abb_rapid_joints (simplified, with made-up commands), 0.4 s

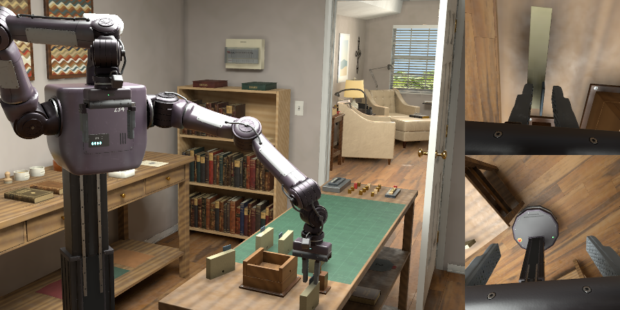R joints 155 22 -124 101 -78 57 157, 429 -111 1416, 0 0 -100, 0 -100 0, 110. L joints 78 39 -125 39 -53 25 42, 556 481 940, 0 0 -100, -86 -51 0, 24. Torso joints 928. Base. Camera 1807 -640 1650, -82 54 -19, 55 84 1
T_ROB_R: MoveAbsJ [155.4,21.6,-124.0,101.0,-77.6,56.9,156.9], v10, fine, tool0;
T_ROB_R: g_MoveTo 110.0;
T_ROB_L: MoveAbsJ [77.9,39.2,-125.3,38.6,-52.7,25.1,41.7], v10, fine, tool0;
T_ROB_L: g_MoveTo 23.8;
Set_torso [928.3];
Set_base [0.0,0.0,0.0];

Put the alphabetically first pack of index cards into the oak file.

T_ROB_R: MoveAbsJ [155.4,21.5,-124.0,100.9,-77.6,56.9,156.9], v10, fine, tool0;
T_ROB_L: MoveAbsJ [77.9,39.2,-125.3,38.6,-52.7,25.1,41.8], v10, fine, tool0;
T_ROB_L: g_MoveTo 0.0;
Set_base [-0.1,-0.1,0.0];
